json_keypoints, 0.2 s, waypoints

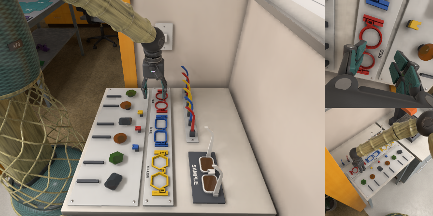R 704 139 56, 0 1 -100, -95 -32 0, 64. Base. Camera 990 -554 592, -26 72 -64, 94 34 0
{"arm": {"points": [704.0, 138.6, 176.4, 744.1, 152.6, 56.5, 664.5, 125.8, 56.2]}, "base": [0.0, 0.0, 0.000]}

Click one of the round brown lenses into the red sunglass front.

{"arm": {"points": [664.8, 111.3, 183.2, 704.3, 125.6, 63.3, 626.0, 98.4, 63.0]}, "base": [0.3, 0.0, 0.000]}
